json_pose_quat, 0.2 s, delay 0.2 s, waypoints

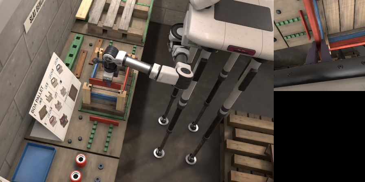R 575 323 296, 0 1 -100, 0 -100 -1, 9. Base. Camera 413 1268 1583, 0 -59 -81, -98 -17 12
{"arm": {"position": [0.575, 0.323, 0.296], "rotation": [0.003, -1.000, -0.001, 0.002], "gripper": 0.009}, "base": [0.000, 0.000, 0.000]}

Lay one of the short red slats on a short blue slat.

{"arm": {"position": [0.576, 0.319, 0.293], "rotation": [0.001, -1.000, -0.001, 0.004], "gripper": 0.000}}
